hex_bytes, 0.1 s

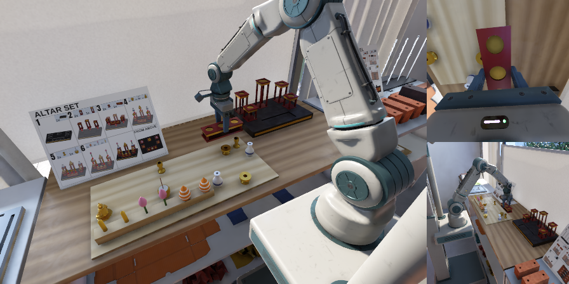R 9 467 734, 0 100 1, -43 -1 90, 56. Base. Camera 587, -4 60 80, 100 6 0

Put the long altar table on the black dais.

6CE8237FB8008008008A7800800800
